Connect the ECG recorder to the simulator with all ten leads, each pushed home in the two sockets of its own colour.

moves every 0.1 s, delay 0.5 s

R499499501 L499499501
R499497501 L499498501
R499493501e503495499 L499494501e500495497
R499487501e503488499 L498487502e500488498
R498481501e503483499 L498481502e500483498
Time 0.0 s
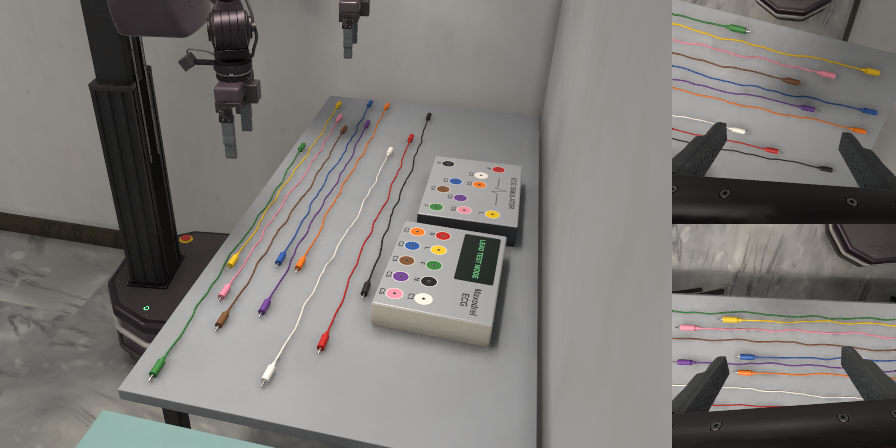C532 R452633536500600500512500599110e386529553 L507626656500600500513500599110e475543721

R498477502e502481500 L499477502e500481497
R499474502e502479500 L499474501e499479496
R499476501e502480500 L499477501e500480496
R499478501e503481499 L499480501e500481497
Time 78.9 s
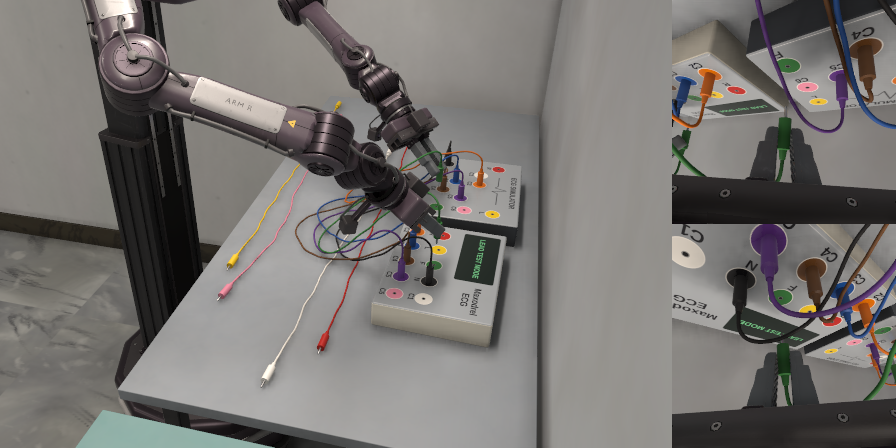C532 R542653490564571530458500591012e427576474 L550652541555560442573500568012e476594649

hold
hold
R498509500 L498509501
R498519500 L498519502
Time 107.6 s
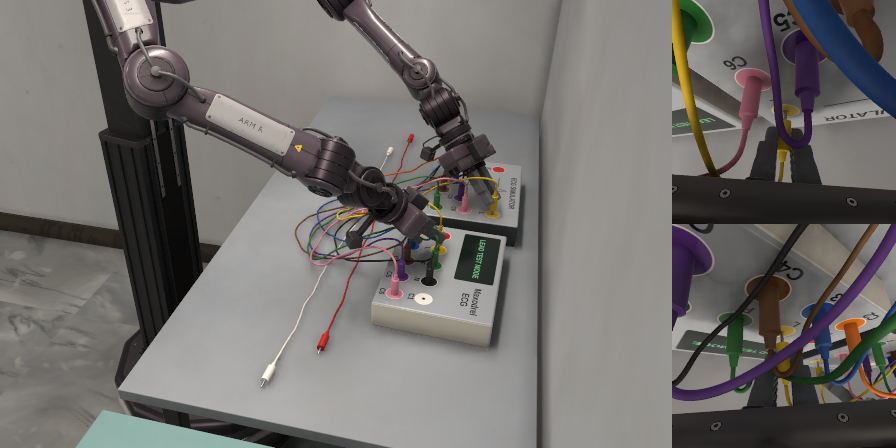C532 R546664502568566532457500590012e431584485 L577665534549571449573500569012e500584625

R498513500 L498514502
R497514500499500502500 L498514502502500501500
R496515500 L497517503
R496513499499500504500 L497516503502500503500
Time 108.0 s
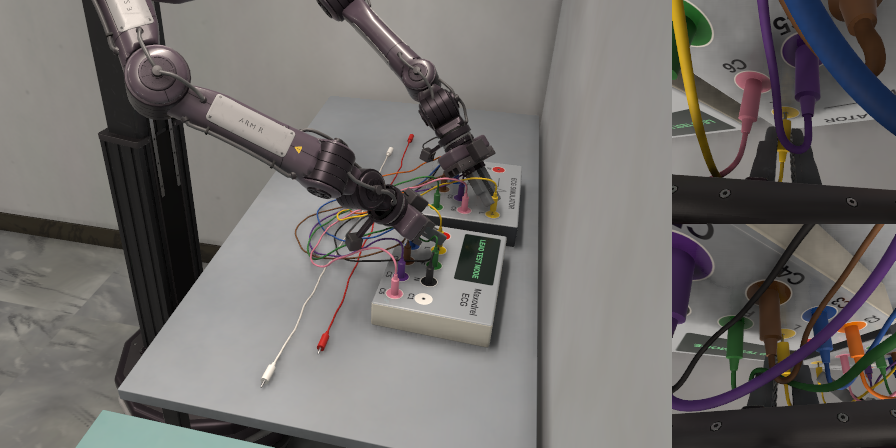C532 R546665502569565532457500590012e431584485 L577665534549570448573500569012e500584624

R495515499 L497516504503500503500
L496517504
R495516499
hold
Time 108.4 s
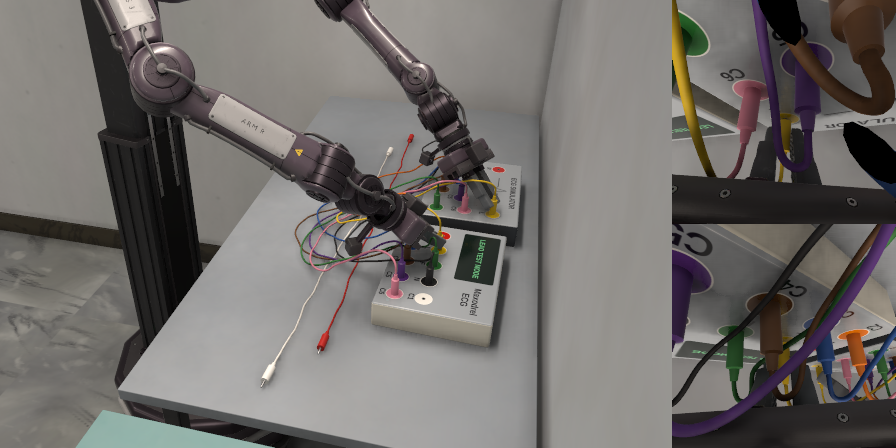C532 R546667502569565532457501590012e434584487 L577667534550570448573499569012e499584621

hold
hold
hold
R497507500500500503500 L497509502503501503500
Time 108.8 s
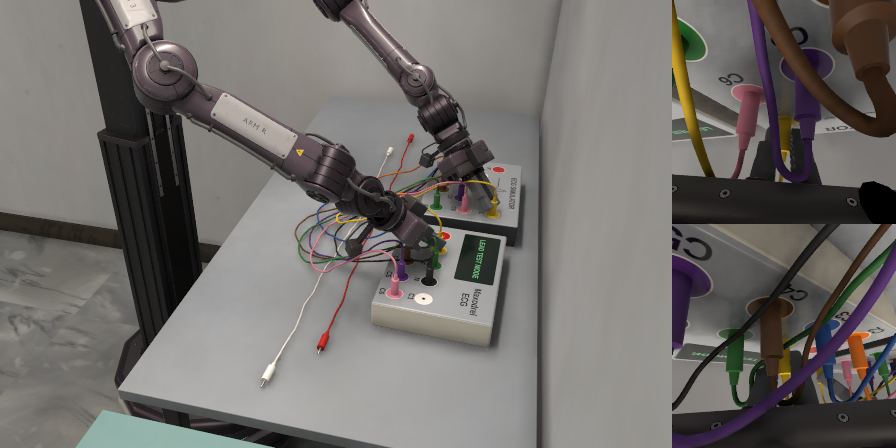C532 R546667502569564532457501590012e435583488 L577668534550569448573500569012e499584620

R498500501500500502500 L498502501502501502500
R498498501 L499501501501500501500
hold
hold
L499498501
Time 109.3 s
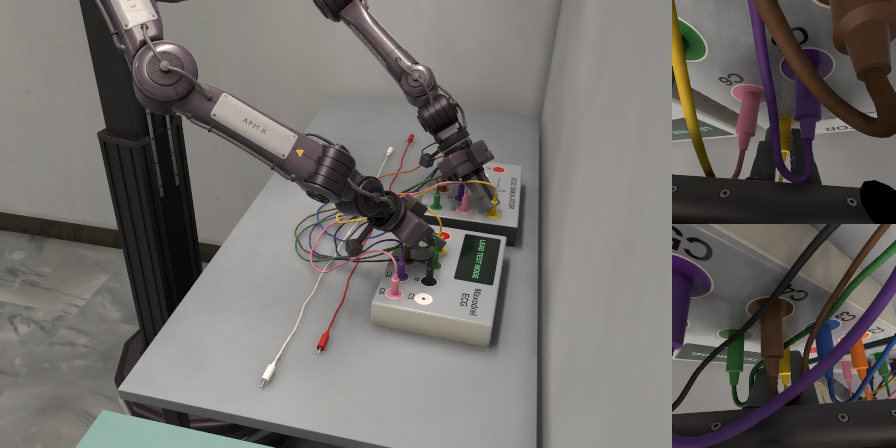C532 R546667502569564532457501590012e435583488 L577668534550569448572500569012e499584620

R498498501500500500511 L499497501500500500511
hold
hold
hold
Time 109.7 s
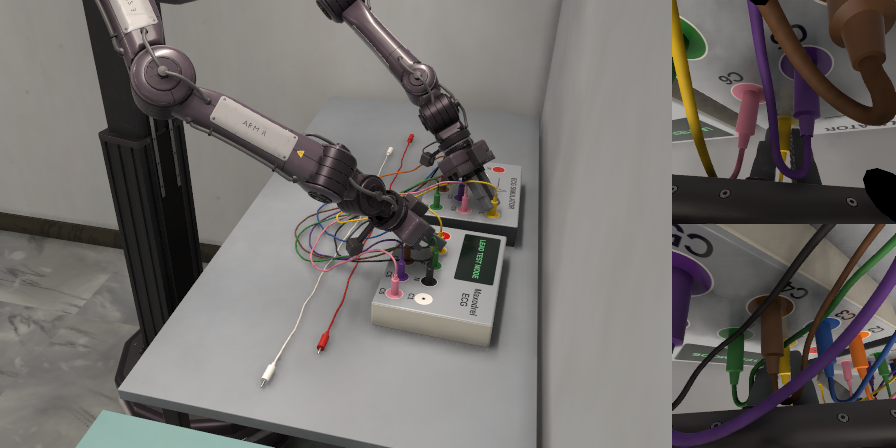C532 R546667502568565532457500590012e433584487 L577668534549570448573500569012e499585623

L498497501
hold
R499499500 L499499501
R497492499 L497492503
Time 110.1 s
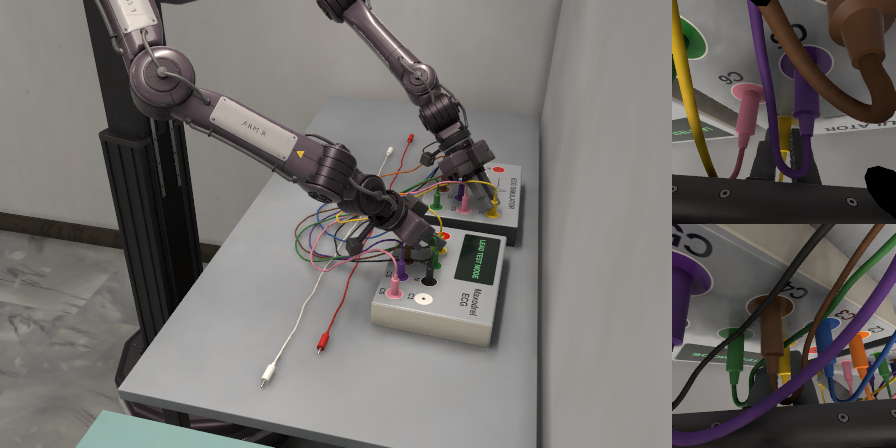C532 R546667502568565532457500590012e432584487 L577668533549570448573500568012e499585623

R493483497 L494482506501500499500
R488471495497498503500 L490470511503503494500
R484463493493495506500 L486463516505506488500
R479463488490493508500 L483465523509508484500
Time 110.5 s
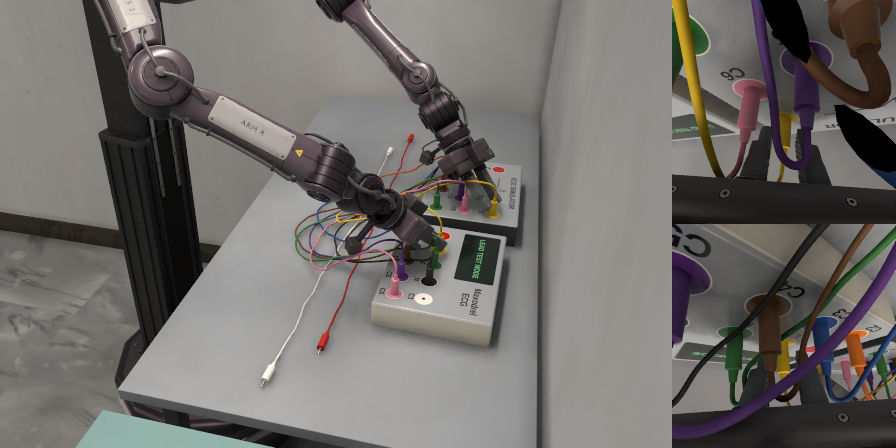C532 R546667502568565532457500590023e432584486 L577667534549570448573500569023e499585624

R474470484488492510500 L481472529514510481500
R470480479487491511500 L479483535518510481500
R467490475486491512500 L478494539520508483500e502484532
R466498473486491512500 L479500541521506485500
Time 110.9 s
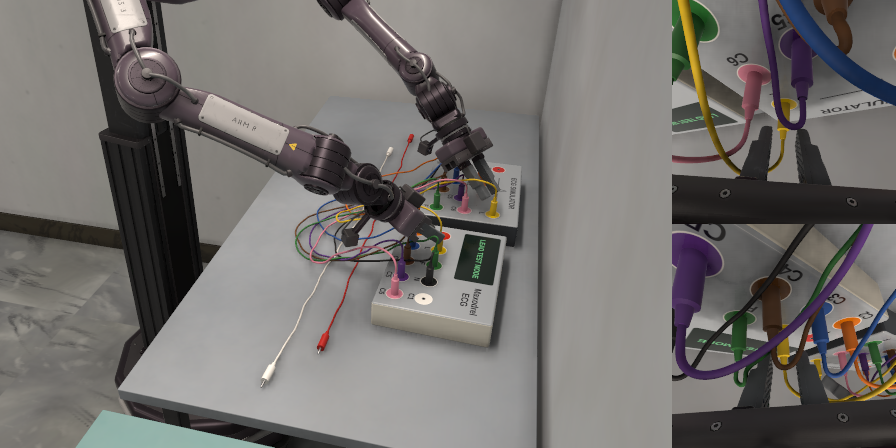C532 R543660501567567532456501590023e427583482 L575660536550570449574496567023e499585632

R465502472486492511500 L480502542523505486500
R465504472486492511500 L479505542524504488500
R466504471486492511500 L478505542525503490500
R466504471486492511500 L479504541526502492500
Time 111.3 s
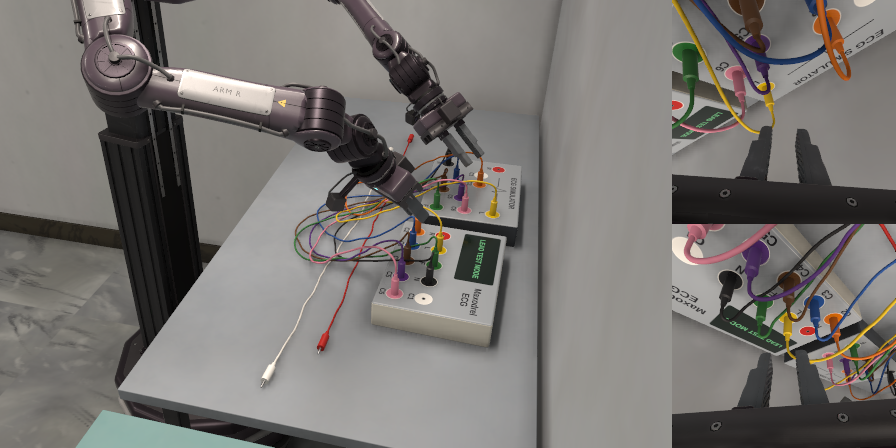C532 R533647494553581526446509584023e422575471 L567647548561564454577464553023e498581651

R466505472486492511500 L479504541527500495500
R466506472486492511500 L480505541527498499500
R466507473486492511500 L480507541527498502500
R467510473486493511500 L480509540526497506500
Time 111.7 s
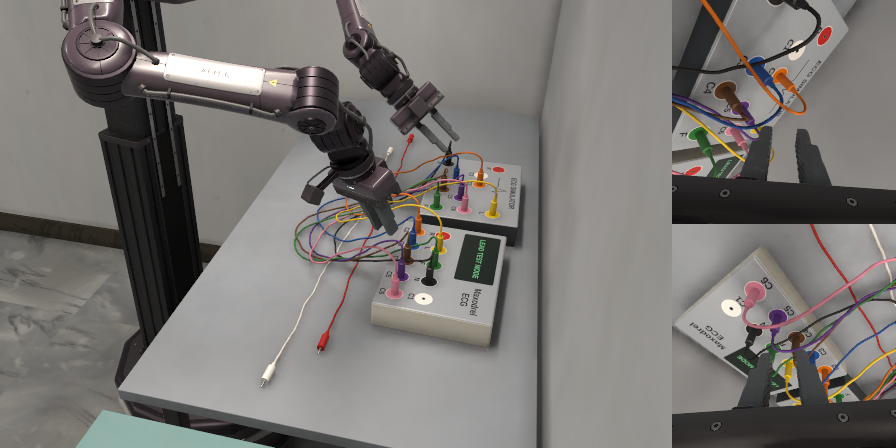C532 R518648481536592513434516573023e419569465 L558648566571564471570435529023e499575661

R468513474486493511500 L480513539525496511500
R469517475486492511500 L481518537523495515500
R470520476487492512500 L481521536520495517500
R472523478487493511500 L482523534516496519500
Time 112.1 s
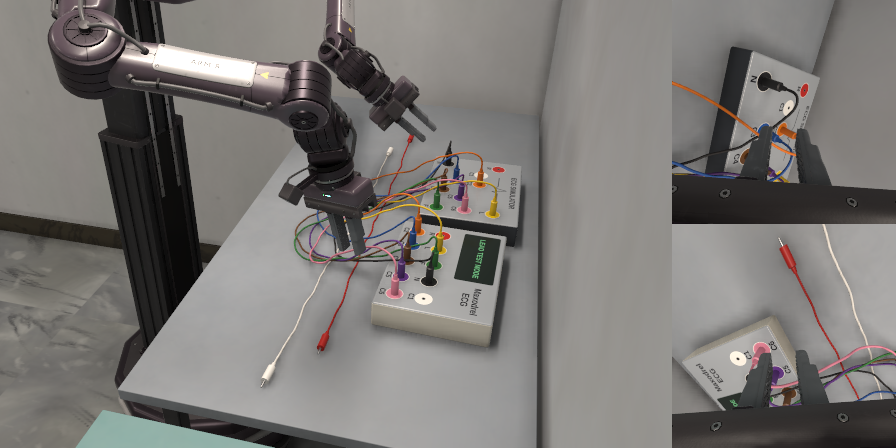C532 R501650467518598493421518559023e416564461 L548651587575566500566425495023e502571662

R474525479487493511500 L483525533514496521500
R476524481488492512500e512505506 L485524531512495523500
R479520484488492512500 L487521528510495524500
R485515487489493510500 L490515522508496521500
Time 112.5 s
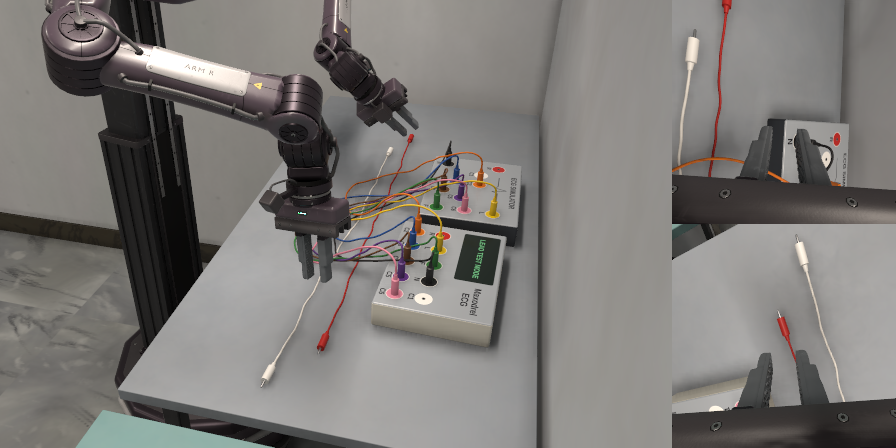C532 R489656457505597476413516547023e415564461 L541656601564572525577440476023e498573664

R489510493492495507500 L494509514505497516500
R494504497495497504500 L497504507502498509500
hold
L500499500500500500500
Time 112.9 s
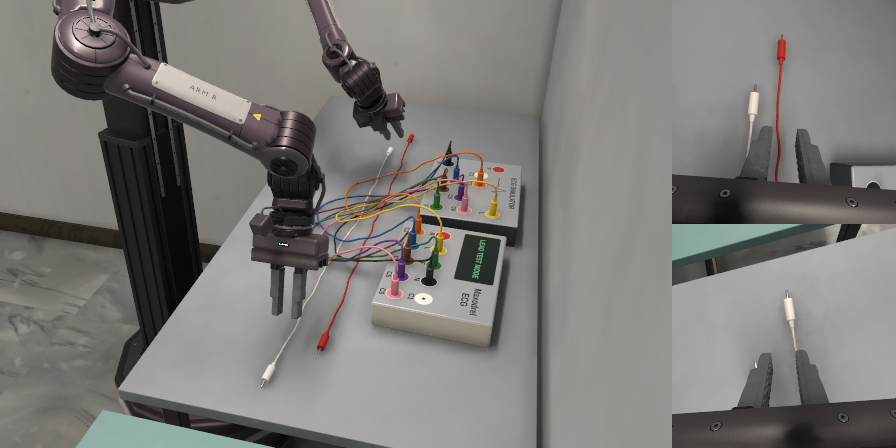C532 R478667447492591459406507534023e418566463 L533667615537581546592474471023e479585665

L500499500
R499500499 L500500501
R498505489495501501500 L502505505505501498500
R497512479489503503500 L504511511511503496500
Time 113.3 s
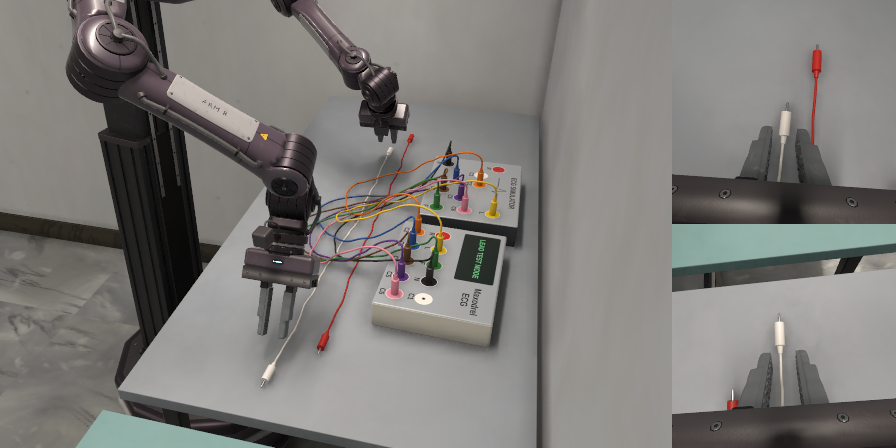C532 R473672443486583447403500526023e422568465 L530672622514583554597500474023e470592658

R498517479487503504500 L505516511513503496500
R499518485489502503500 L504518509511502497500
R499516493493501501500 L502517504506501498500
R498514499 L499514502
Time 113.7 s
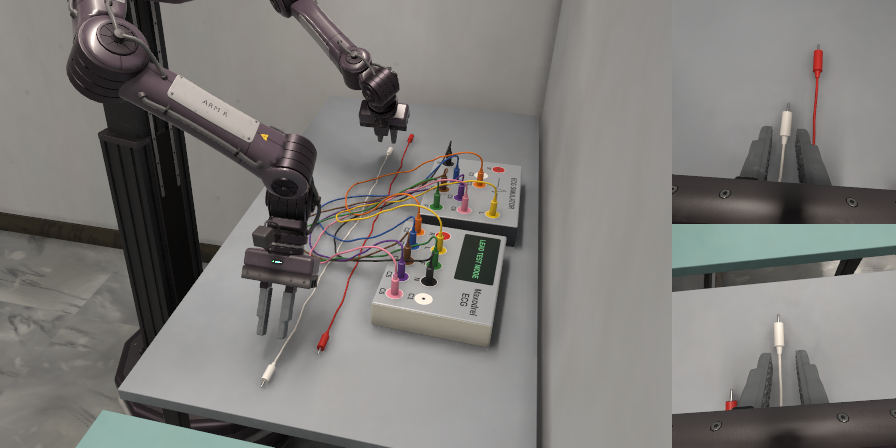C532 R473672443486583446403500526023e422568465 L530672622514583554597500474023e470592658

R498508501 L498508500
hold
hold
R499501501501500500478 L499501500500500500478
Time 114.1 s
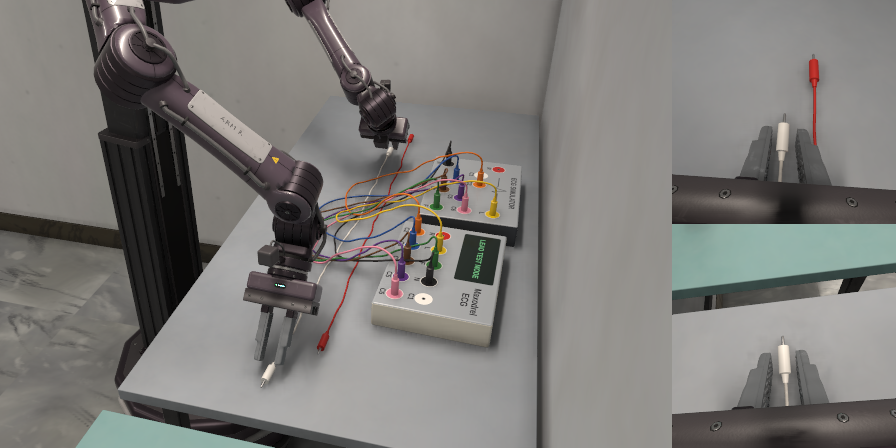C532 R472679434479573434405500530023e429573472 L532678626520572567596500471023e479591654

hold
hold
R499501501500500500500
hold
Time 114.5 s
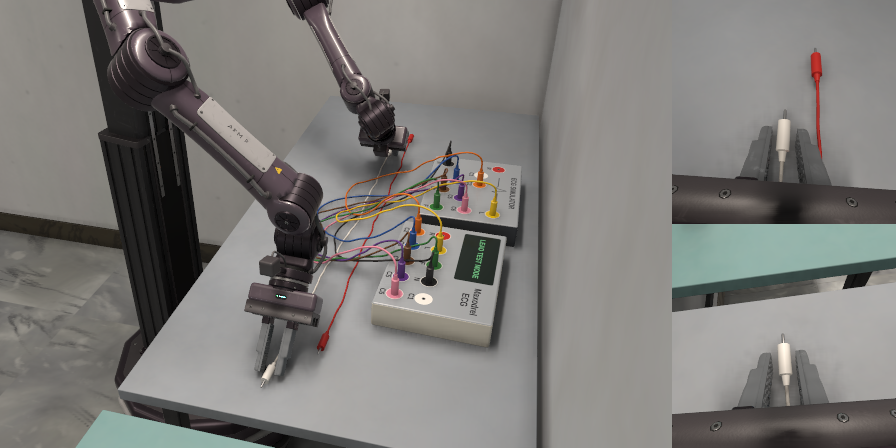C532 R472682434479571432405501530022e432575476 L532682627521571568596500471022e480591651

hold
hold
hold
R500493500 L500493500
